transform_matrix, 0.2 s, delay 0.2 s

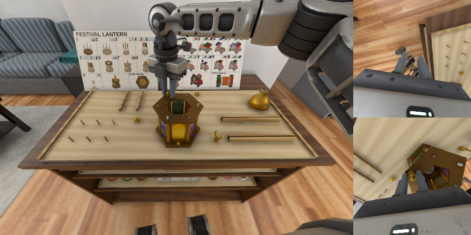R 501 -45 161, 0 0 -100, -64 -77 0, 23. L 292 425 194, 0 0 -100, 81 -58 0, 30. Base. Head -9 46. Camera 120 -13 427, 69 -11 -72, -16 -99 0
right matrix: 0.768 -0.640 0.000 0.501 -0.640 -0.768 0.001 -0.045 -0.001 -0.001 -1.000 0.161; gripper: 0.023
left matrix: 0.582 0.813 0.002 0.292 0.813 -0.582 -0.002 0.425 -0.001 0.003 -1.000 0.194; gripper: 0.030
base: 0.000 0.000 0.000
head: -0.158 0.800

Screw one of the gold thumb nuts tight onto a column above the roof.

right matrix: -0.074 -0.997 0.001 0.501 -0.997 0.074 0.001 -0.045 -0.001 -0.001 -1.000 0.161; gripper: 0.018
